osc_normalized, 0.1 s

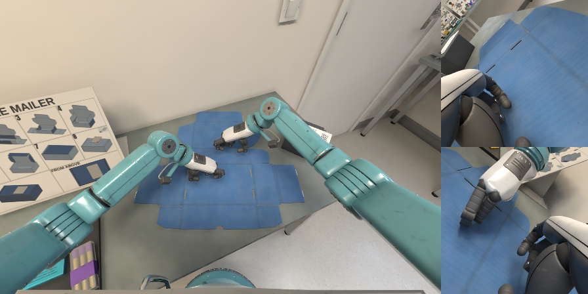R 544 -35 39, 1 10 -100, 5 99 10, 30, tips 16 16 107, 16 78 108, 6 44 74. L 451 50 -1, 1 0 -100, -10 99 0, 30, tips 16 -16 107, 16 -78 107, 6 -44 74. Base. Head 0 52. Camera 138 0 582, 62 0 -79, 0 -100 0

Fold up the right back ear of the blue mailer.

[-0.001, 0.018, -0.040, 0.000, 0.000, 0.000, 0.38, 0.000, 0.000, 0.000, 0.000, 0.000, 0.000, 0.000, 0.000, 0.000, 0.000, 0.000, 0.000, 0.000, 0.000, 0.000, 0.37, 0.000, 0.000, 0.000, 0.000, 0.000, 0.000, 0.000, 0.000, 0.000, 0.000, 0.000, 0.000, 0.000, 0.000]
